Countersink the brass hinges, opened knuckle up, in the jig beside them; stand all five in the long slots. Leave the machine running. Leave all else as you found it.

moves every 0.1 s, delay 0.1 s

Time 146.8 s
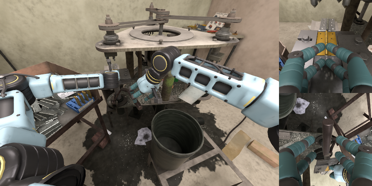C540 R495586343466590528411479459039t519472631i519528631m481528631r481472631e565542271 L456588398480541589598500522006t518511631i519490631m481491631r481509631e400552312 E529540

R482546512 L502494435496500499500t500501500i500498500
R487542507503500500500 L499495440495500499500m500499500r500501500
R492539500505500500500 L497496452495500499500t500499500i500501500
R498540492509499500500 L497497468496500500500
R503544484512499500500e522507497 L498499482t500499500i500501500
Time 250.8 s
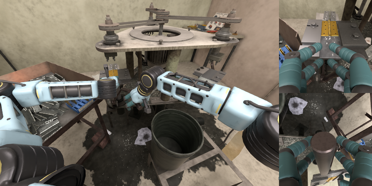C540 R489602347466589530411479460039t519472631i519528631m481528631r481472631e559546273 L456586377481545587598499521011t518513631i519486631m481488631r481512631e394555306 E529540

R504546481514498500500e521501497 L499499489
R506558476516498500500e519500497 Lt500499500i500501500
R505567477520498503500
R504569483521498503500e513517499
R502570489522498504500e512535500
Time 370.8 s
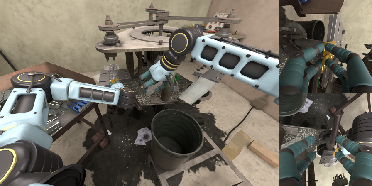C540 R509570344466589530411479460039t519472631i519528631m481528631r481472631e572531266 L461597378457538582482407533000t518506630i519493631m481493630r481506630e412555322 E529540

L501493497
L500485494499500500500
L500476490498501500500
L497464484497502501500
L493455479494504501500
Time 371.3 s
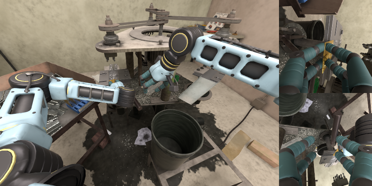C540 R509570344466589530411479460039t519472631i519528631m481528631r481472631e572531266 L461593376457538582482408534000t518506630i519494630m481493630r481505630e411554321 E529540

L483454478489507503500
L471456478483510504500
L455462481476514506500i500528482m500526484
L444466484470518507500
L438473494466521508500
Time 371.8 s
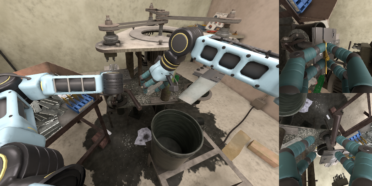C540 R509570344466589530411479460039t519472631i519528631m481528631r481472631e572531266 L453577369464551578490414551000t518506630i519495630m481494629r481506631e398552311 E529540

L437480506465522508500e474516461
L438490525466522507500e489509481
L439499542468521507500e501501501
L440506555469520507500m500527482r500471480
L440510561470520507500
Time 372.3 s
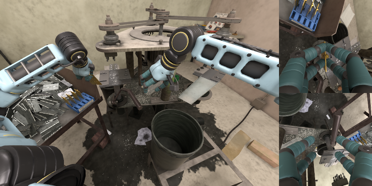C540 R509569344466589530411479460039t519472631i519528631m481528631r481472631e573531266 L429571373477580556517447583000t518504629i519497629m481494630r481506631e388555297 E529540

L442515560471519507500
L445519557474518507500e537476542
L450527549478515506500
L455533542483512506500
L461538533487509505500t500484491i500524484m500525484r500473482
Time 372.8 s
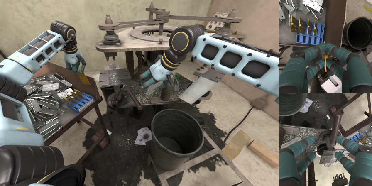C540 R509569344466589530411479460039t519472631i519528631m481528631r481472631e573530266 L407578396481595525542485589000t518506630i519496630m481494630r481506631e399548311 E529540

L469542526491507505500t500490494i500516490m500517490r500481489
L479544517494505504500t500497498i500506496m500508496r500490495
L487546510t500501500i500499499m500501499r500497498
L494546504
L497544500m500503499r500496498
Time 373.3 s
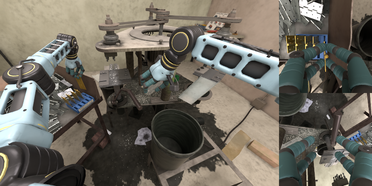C540 R509569344466589530411479460039t519472631i519528631m481528631r481472631e573530265 L395595406479597513551499586000t518507630i519495629m481492630r481506631e414548322 E529540

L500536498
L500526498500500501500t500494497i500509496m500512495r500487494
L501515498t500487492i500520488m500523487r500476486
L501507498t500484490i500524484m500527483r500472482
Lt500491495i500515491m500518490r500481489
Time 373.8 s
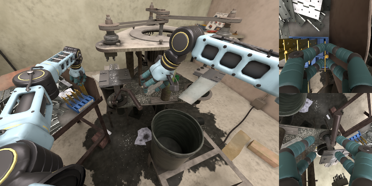C540 R509569344466589530411479460039t519472631i519528631m481528631r481472631e573531266 L394609407478597513551500586000t518506629i519495629m481493630r481505630e415554323 E529540

Lt500498499i500505497m500509496r500491495
Lt500503502i500498501m500502499r500497499
Lt500503501
Lr500496498
Lt500495497i500508495m500512494r500487493
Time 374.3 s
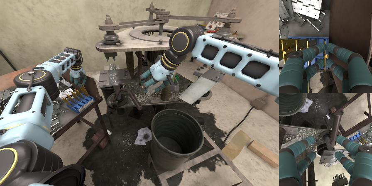C540 R509569344466589530411479460039t519472631i519528631m481528631r481472631e573531266 L394610407477597513551500586000t518509630i519493629m481492630r481507631e415554323 E529540

L501497497t500486493i500519488m500523487r500476486
L502497496t500482490i500524483m500529481r500470480
Lt500488494i500517490m500523487r500477486
Lt500495498i500508496m500514493r500486493
Lt500502501i500498501m500504498r500496498
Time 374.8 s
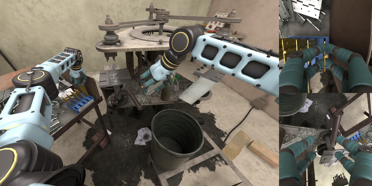C540 R509569344466589530411479460039t519472631i519528631m481528631r481472631e573531266 L395609407477597513551500586000t518506628i519496627m481493630r481505630e414554323 E529540

Lt500503501i500497501m500503499r500497498
Li500497501r500496498
Lt500499499i500502499m500508497r500492496
Lt500490495i500515492m500519490r500481489
Lt500482491i500525484m500529482r500471481
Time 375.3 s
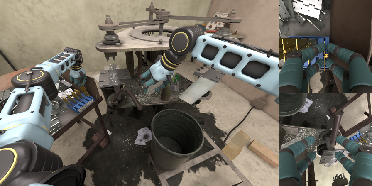C540 R509569344466589530411479460039t519472631i519528631m481528631r481472631e573531266 L395609407477597513551500586000t518509629i519493629m481492630r481506631e414554322 E529540

Lt500485493i500521487m500526484r500473483
Lt500493497i500512494m500517491r500482491
Lt501500500i500502499m500508496r500491496
Lt500503502i500497502m500502499r500497499
Lt500503501i500497501m500503499
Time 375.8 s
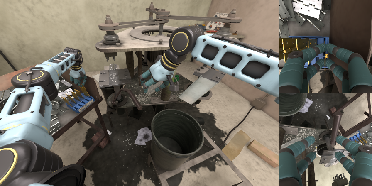C540 R509569344466589530411479460039t519472631i519528631m481528631r481472631e573531266 L395609407477597513551500586000t518507629i519495628m481493630r481506631e414554322 E529540

hold
Lt500492496i500511494m500516492r500484492
Lt500484491i500523486m500527484r500474483
Lt500483490i500524484m500529481r500471480
Lt500488494i500518489m500524486r500476485
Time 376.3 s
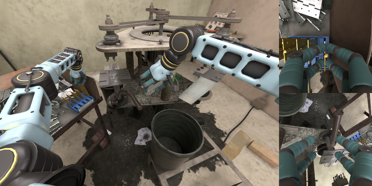C540 R509569344466589530411479460039t519472631i519528631m481528631r481472631e573531266 L395609407477597513551500586000t518506628i519496627m481493630r481505630e414554322 E529540

Lt500495498i500508496m500515493r500485492
Lt500502502i500499501m500505498r500495498
Lt500503502i500496502m500503499r500497499
Li500497501
Lt500498499i500503498m500509496r500491496
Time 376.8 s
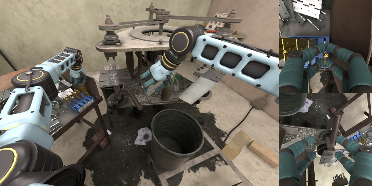C540 R509569344466589530411479460039t519472631i519528631m481528631r481472631e573531266 L395609407477597513551500586000t518509630i519494629m481492631r481506631e414554322 E529540

Lt500489494i500516491m500520489r500480488
Lt500482490i500525484m500530481r500470480
Lt500486492i500520488m500526484r500474483
Lt500493497i500510495m500517491r500483491
Lt500500501i500501500m500507497r500493496
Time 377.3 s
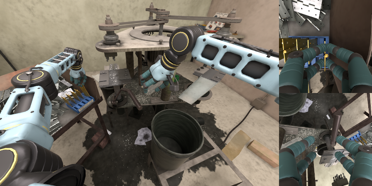C540 R509569344466589530411479460039t519472631i519528631m481528631r481472631e573531266 L395609407477597513551500586000t518507628i519496627m481493630r481505630e414554322 E529540

Lt500503502i500496502m500503499r500497499
hold
Lt500501500
Lt500492496i500510495m500515493r500484492
Lt500484492i500522487m500525485r500474484
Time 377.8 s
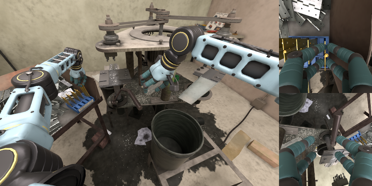C540 R509569344466589530411479460039t519472631i519528631m481528631r481472631e573531266 L395609407477597513551500586000t518509630i519493629m481492631r481507631e414554322 E529540

Lt500483490i500525484m500529481r500470480
Lt500490495i500516491m500521488r500478487
Lt500497499i500506497m500512494r500488494
Lt500503501i500497501m500503498r500497498
Lt500503501i500497501
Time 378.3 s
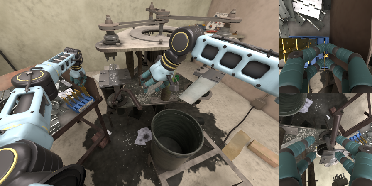C540 R509569344466589530411479460039t519472631i519528631m481528631r481472631e573531266 L395609407477597513551500586000t518507629i519496628m481493631r481505631e414554322 E529540

hold
Lt500498500i500502499m500507497r500493497
Lt500489495i500514493m500518491r500482490
Lt500482491i500525485m500528483r500472482
Li500523486
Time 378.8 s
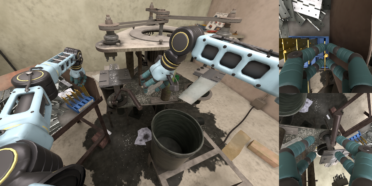C540 R509569344466589530411479460039t519472631i519528631m481528631r481472631e573531266 L395609407477597513551500586000t518506629i519495628m481493630r481505630e414554322 E529540

Lt500491496i500513493m500519490r500481490
Lt500498499i500503498m500509496r500491495
Lt500503501i500497501m500503499r500497499
hold
hold
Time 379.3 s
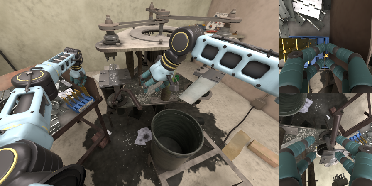C540 R509569344466589530411479460039t519472631i519528631m481528631r481472631e573531266 L395609407477597513551500586000t518508629i519494628m481492631r481506631e414554322 E529540

Lt500494497i500508496m500512494r500487493
Lt500486493i500520489m500523487r500476486
Lt500482490i500525484m500529481r500470480
Lt500488494i500518490m500523487r500477486
Lt500495498i500508496m500514493r500486493
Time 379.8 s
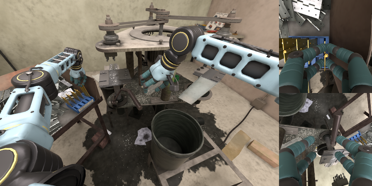C540 R509569344466589530411479460039t519472631i519528631m481528631r481472631e573531266 L395609407477597513551500586000t518506628i519496627m481493630r481505630e414554322 E529540

Lt500502501i500498501m500504498r500496498
Lt500503501i500497501m500503498r500497498
hold
Lt500499499i500501499m500507497r500493497
Lt500490496i500514493m500518491r500482491
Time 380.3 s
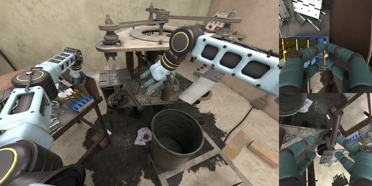C540 R509569344466589530411479460039t519472631i519528631m481528631r481472631e573531266 L395609407477597513551500586000t518509630i519493629m481491630r481506631e414554322 E529540

Lt500482491i500524485m500528483r500472482
Lt500484492i500522486
Lt500492496i500513493m500519490r500482490
L500498498501500501500t500499500i500503499m500509496r500491496
L500498498502500503500t500503502i500497502m500503499r500497499
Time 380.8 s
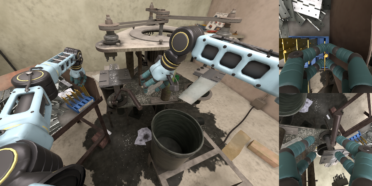C540 R509569344466589530411479460039t519472631i519528631m481528631r481472631e573531266 L395609407477597513551500586000t518507629i519496628m481493630r481505630e413554322 E529540

L499498498503500505500t500503501i500497501
L499497498504500507500
L499497498504500507500t500495498i500506497m500510495r500490495
L499497499505500507500t500487493i500518490m500522488r500479487
L499498499505500507500t500482490i500525484m500530481r500471480
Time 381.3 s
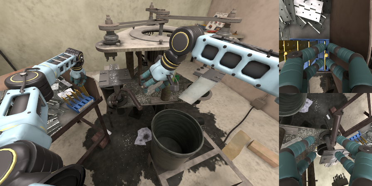C540 R509569344466589530411479460039t519472631i519528631m481528631r481472631e573531266 L394609407471594517551500586000t518509630i519494628m481492631r481506631e410554320 E529540

L500498499505500507500t500487493i500519488m500525485r500475484
L500498499504500507500t500494498i500510495m500516492r500484492
L500497499504500507500t500500501i500501500m500506497r500494497
L499497499504500507500t500503502i500496502m500503499r500497499
Lt500502501i500497501
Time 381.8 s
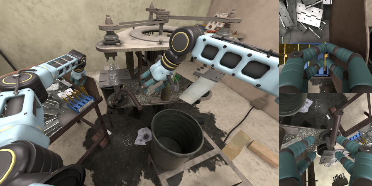C540 R509569344466589530411479460039t519472631i519528631m481528631r481472631e573531266 L393608407462589523551500586000t518508630i519495628m481492631r481506631e407554318 E529540

L499498498502500503500
Lt500492496i500512494m500516492r500484492
Lt500483491i500523486m500526484r500474483
Lt500483490i500524484m500529481r500471480
Lt500490495i500514492m500520489r500479488
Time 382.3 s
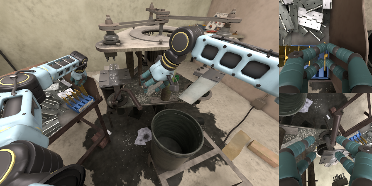C540 R509569344466589530411479460039t519472631i519528631m481528631r481472631e573531266 L393608407458588525551500586000t518507629i519496628m481493630r481505630e406554317 E529540

Lt500497499i500505498m500511495r500489495
Lt500503502i500497502m500503499r500497499
Lt500503501i500497501
hold
Lt500499500
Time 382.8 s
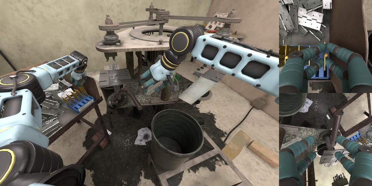C540 R509569344466589530411479460039t519472631i519528631m481528631r481472631e573531266 L393608407458588525551500586000t518509630i519494629m481491631r481506631e406554317 E529540

Lt500490496i500512494m500516492r500484492
Lt500483491i500523486m500527484r500474483
L499499499500500501500t500483490i500525484m500529481r500471480
L498499500t500490494i500515491m500521488r500479487
L496499501501500502500t500497498i500506497m500511494r500489494
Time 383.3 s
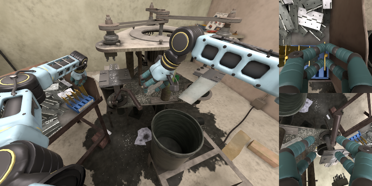C540 R509569344466589530411479460039t519472631i519528631m481528631r481472631e573531266 L393608407458588525551500586000t518506629i519496628m481493631r481505630e406554317 E529540

L495499501502500502500t500503501i500497501m500503498r500497498
L494499502502500503500
L494500502502500503500m500504499
L496500501t500496499i500505498m500510496r500490496
L498501500501500502500t500488494i500517491m500521489r500479488
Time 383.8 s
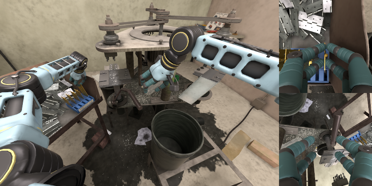C540 R509569344466589530411479460039t519472631i519528631m481528631r481472631e573531266 L391609409455586526551500586000t518509630i519493629m481491631r481506630e406554318 E529540

L499500499t500483490i500525484m500529481r500471481
Lt500487493i500519488m500525485r500475485
Lt500494497i500510495m500516492r500484492
Lt500501500i500500499m500506497r500494497
Lt500503502i500496502m500503499r500497499
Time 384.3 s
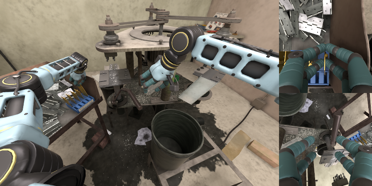C540 R509569344466589530411479460039t519472631i519528631m481528631r481472631e573531266 L390609409454585527551501586000t518506629i519496628m481493630r481505630e406554318 E529540

Lt500503501i500497501
Lt500501501
Lt500493497i500510495m500515493r500486493
Lt500484492i500522487m500526485r500475485
Lt500482490i500524484m500530481r500471480
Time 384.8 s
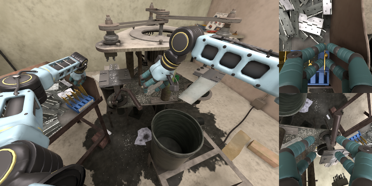C540 R509569344466589530411479460039t519472631i519528631m481528631r481472631e573531266 L390609409454585527551501586000t518508630i519494628m481492631r481505631e406554318 E529540

Lt500489494i500515491m500522488r500479487
Lt500496498i500506497m500512494r500488494
Lt500503502i500496502m500503499r500497499
Lt500503501
Lr500497498
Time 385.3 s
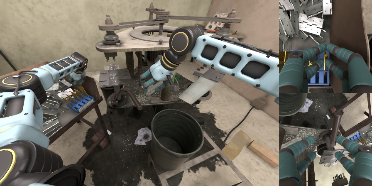C540 R509569344466589530411479460039t519472631i519528631m481528631r481472631e573531266 L390609409454585527551501586000t518508629i519495628m481492631r481505631e406554318 E529540

Lt500497498i500505498m500509496r500491496
Lt500488494i500517491m500521489r500480488
Lt500481490i500526483m500530481r500471480
Lt500486493i500520487m500526484r500475484
Lt500493497i500511494m500517491r500484491
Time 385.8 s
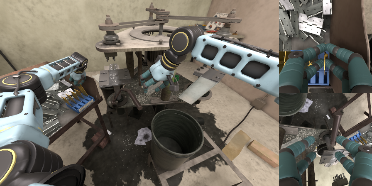C540 R509569344466589530411479460039t519472631i519528631m481528631r481472631e573531266 L390609409454585527551501586000t518506628i519496628m481493630r481505630e406554318 E529540

Lt500499500i500502499m500507496r500493496
Lt500503502i500497502m500503499r500497499
Lt500502501i500497501
hold
Lt500493497i500511495m500515493r500485493
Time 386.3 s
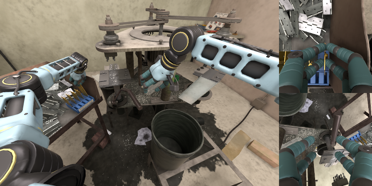C540 R509569344466589530411479460039t519472631i519528631m481528631r481472631e573531266 L390609409454585527551501586000t518509630i519493629m481491631r481506631e406554318 E529540

Lt500485492i500522487m500526485r500475485
Lt500483490i500525484m500530481r500471481
Lt500489494i500516490m500522487r500479487
Lt500496499i500506497m500512494r500488494
Lt500503501i500497501m500503498r500497498
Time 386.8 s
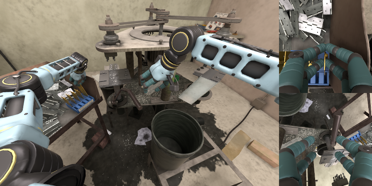C540 R509569344466589530411479460039t519472631i519528631m481528631r481472631e573531266 L390609409454585527551501586000t518506628i519496628m481493631r481505630e406554318 E529540

Li500497501
L500497499m500504498r500497498
L499496500501500501500t500494497i500508496m500513494r500488494
L498496501t500486493i500520489m500524487r500477487
L497496501502500502500t500483490i500525483m500530481r500471481
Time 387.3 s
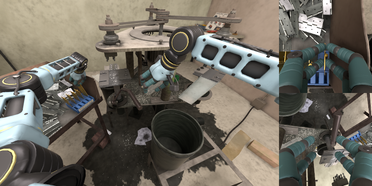C540 R509569344466589530411479460039t519472631i519528631m481528631r481472631e573531266 L390609409454585527551501586000t518508629i519494628m481492630r481506630e407554318 E529540

L496496501502500503500t500488494i500518489m500523486r500477486
L496497501503500504500t500495498i500508496m500514493r500486493
L497499501t500502501i500498501m500504498r500496498
L498501500t500503502i500497502m500503499r500497499
L500503498t500502501i500497501
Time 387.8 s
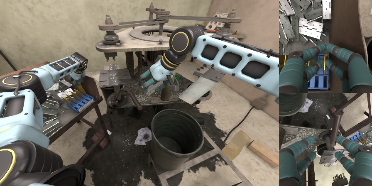C540 R509569344466589530411479460039t519472631i519528631m481528631r481472631e573531266 L388608410451582529551500586000t518507629i519495628m481492630r481505630e406554318 E529540

L501503497t500499499i500501499m500507497r500494497
L502503497t500490495i500514492m500519490r500482490
L502502497t500483491i500524485m500528483r500472482
L502501498
Lt500492496i500513493m500519490r500482490
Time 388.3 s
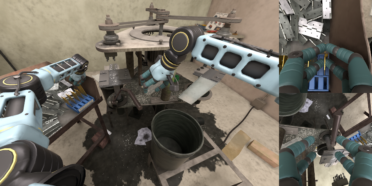C540 R509569344466589530411479460039t519472631i519528631m481528631r481472631e573531266 L388610410451582529551500586000t518506628i519496628m481493630r481505630e406555318 E529540

Lt500499500i500503499m500509496r500491496
Lt500503502i500497502m500503499r500497499
Lt500503501i500497501r500497499
hold
Lt500494497i500508496m500513494r500488494
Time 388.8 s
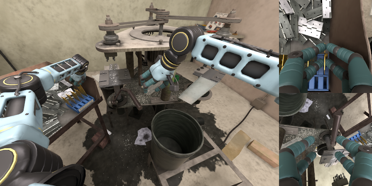C540 R509569344466589530411479460039t519472631i519528631m481528631r481472631e573531266 L389610410451582529551500586000t518509630i519493629m481491631r481506631e406555318 E529540

Lt500486493i500520488m500524486r500477486
Lt500482490i500525483m500530481r500471480
Lt500490495i500515491m500521488r500480488
Lt500497499i500505498m500511495r500489495
Lt500503502i500497502m500503499r500497499
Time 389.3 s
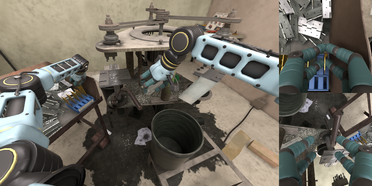C540 R509569344466589530411479460039t519472631i519528631m481528631r481472631e573531266 L389610410451582529551500586000t518506628i519496627m481493630r481505630e406555318 E529540

hold
L502500497
L504501496t500496499i500505498m500509496r500491496
L505501495500500501500t500488494i500517491m500520489r500480489
L506502495t500482489i500525483m500530481r500471480
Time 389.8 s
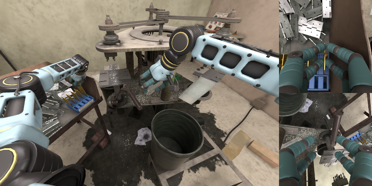C540 R509569344466589530411479460039t519472631i519528631m481528631r481472631e573531266 L389610410451582529551500586000t518508630i519494629m481492631r481506631e406555318 E529540

L506502495t500489494i500517490m500522488r500478487
L506502494t500496498i500507496m500513494r500488494
L506502494t500503501i500497501m500503499r500497499
L506502495
L506503495
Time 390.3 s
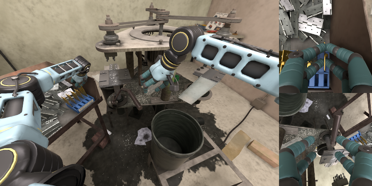C540 R509569344466589530411479460039t519472631i519528631m481528631r481472631e573531266 L391611408450581529551500586000t518508629i519494629m481491631r481506631e405555317 E529540

L506503496t500495498i500507496m500513494r500488494
L506503495t500487494i500519489m500524487r500477486
L506502495t500483491i500524484m500530481r500471480
L506502495t500490495i500515492m500521488r500479488
L506503495t500497498i500505497m500511494r500489494
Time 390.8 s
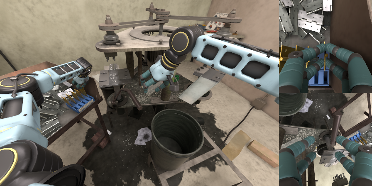C540 R509569344466589530411479460039t519472631i519528631m481528631r481472631e573531266 L394613407450581529551500586000t518506628i519496627m481493631r481505631e404555316 E529540

L505504496t500503501i500497501m500503498r500497498
L504504497t500503501i500496501
L503504497
Lt500496499i500505498m500510496r500490496
Lt500487494i500518491m500521489r500479488
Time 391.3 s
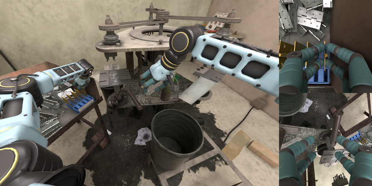C540 R509569344466589530411479460039t519472631i519528631m481528631r481472631e573531266 L395615406450581529551500586001t518509629i519492628m481492630r481506630e404556316 E529540

Lt500482490i500526484m500529482r500471481
Lt500487493i500520488m500525485r500475485
Lt500493497i500510495m500516492r500484492
L500499499t500500501i500501500m500506497r500494497
Lt500503502i500497502m500503499r500497499
